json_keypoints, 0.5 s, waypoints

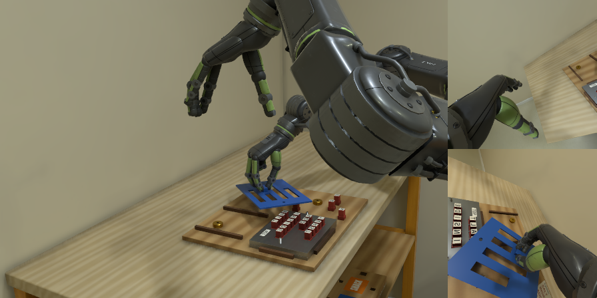R 546 -156 81, 3 9 -100, 75 65 8, 7, tips 15 35 124, 24 57 125, 6 57 125, -10 42 56, -22 41 51. L 442 253 369, 0 0 -100, -100 0 0, 96, tips 15 12 123, 21 -106 124, 4 -106 125, -13 -107 122, -28 -104 102. Base. Camera 147 936 515, 40 -87 -27, -91 -41 -5
{"right": {"points": [541.7, -167.0, 200.6, 535.7, -165.1, 80.0, 555.8, -147.7, 82.2], "thumb": [14.9, 35.5, 123.8], "index": [24.1, 57.2, 125.0], "middle": [6.2, 57.2, 124.9], "ring": [-10.2, 41.6, 56.1], "little": [-21.7, 41.2, 51.0]}, "left": {"points": [442.6, 253.1, 489.3, 384.4, 253.2, 369.4, 500.4, 253.2, 369.2], "thumb": [15.0, 12.0, 123.1], "index": [21.1, -105.6, 124.2], "middle": [4.0, -106.2, 125.3], "ring": [-12.6, -106.9, 121.5], "little": [-28.2, -104.4, 102.2]}, "base": [0.0, 0.0, 0.000]}

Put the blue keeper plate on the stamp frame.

{"right": {"points": [513.9, -129.5, 201.0, 509.6, -128.2, 80.7, 514.7, -109.0, 82.4], "thumb": [16.9, 54.8, 115.9], "index": [21.8, 48.7, 121.4], "middle": [5.2, 48.7, 121.1], "ring": [-10.2, 43.7, 55.2], "little": [-21.7, 42.2, 51.1]}, "left": {"points": [442.7, 253.2, 489.3, 384.4, 253.2, 369.4, 500.4, 253.2, 369.2]}}
